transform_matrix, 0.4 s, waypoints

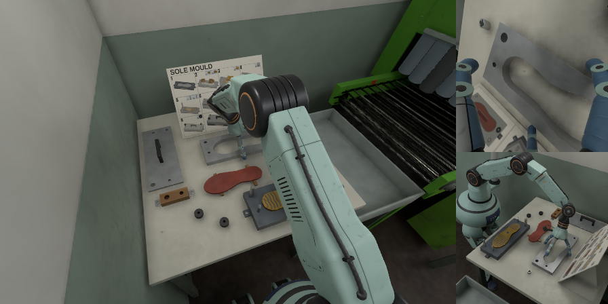R 605 -95 885, 0 -47 -88, 2 88 -47, 142, tips 0 -95 139, 82 47 139, -82 47 138. Base. Head -19 50. Camera 46 185 1526, 61 -21 -76, -32 -95 0
matrix: -1.000 0.024 0.003 0.605 0.020 0.883 -0.468 -0.095 -0.014 -0.468 -0.884 0.885; gripper: 0.142; thumb: 0.000 -0.095 0.139; index: 0.082 0.047 0.139; middle: -0.082 0.047 0.138
base: 0.000 0.000 0.000
head: -0.325 0.869

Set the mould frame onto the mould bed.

matrix: -1.000 0.024 0.004 0.605 0.020 0.884 -0.468 -0.095 -0.014 -0.467 -0.884 0.878; index: 0.082 0.047 0.138; middle: -0.083 0.047 0.138
